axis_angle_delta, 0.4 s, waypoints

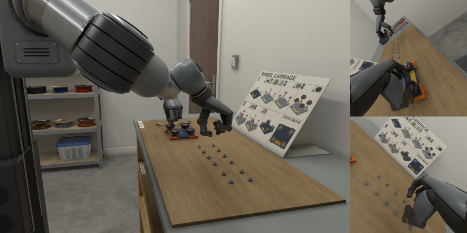R 508 -111 999, 0 0 -100, 98 19 0, 8, tips 17 29 108, 25 64 109, 6 43 75, -13 40 66. L 436 239 947, 1 2 -100, -22 97 1, 1, tips 17 -33 107, 25 -57 109, 6 -45 63, -13 -42 57. Base. Camera 243 -835 1243, 19 95 -23, 98 -19 0

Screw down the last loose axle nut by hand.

right position: 0.2 0.1 -0.1; rotation: -0.19 0.98 0.10 0.1; gripper: 0.9; thumb: -0.1 -0.1 0.0; index: -0.1 0.0 0.0; middle: 0.0 0.0 0.0; ring: 0.0 0.0 0.0
left position: 0.2 -0.3 -0.1; rotation: -0.01 0.00 -1.00 49.6; gripper: 0.0; thumb: 0.2 -0.9 -0.4; index: -0.1 0.9 -0.5; middle: 0.0 0.0 0.0; ring: 0.0 -0.1 -0.1
base: 0.0 0.0 0.0
